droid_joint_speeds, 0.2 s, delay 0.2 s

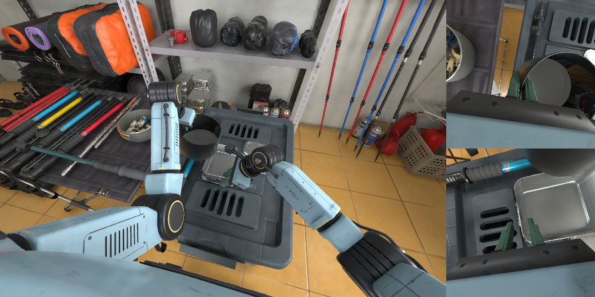R joints 34 4 -52 77 -129 68 -44, 437 93 497, 5 57 -82, 100 -3 4, 30. L joints 31 -10 14 95 -16 -97 159, 554 281 607, 42 8 -91, -5 -99 -11, 7. Torso joints 19. Camera 98 19 1049, 65 16 -74, 24 -97 0

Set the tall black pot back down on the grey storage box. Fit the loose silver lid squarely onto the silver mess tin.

[0.00, 0.31, 0.20, 0.46, 0.17, 0.31, 0.04, 0.73, 0.00, 0.00, 0.00, 0.00, 0.00, 0.00, 0.00, 0.99, 0.000]
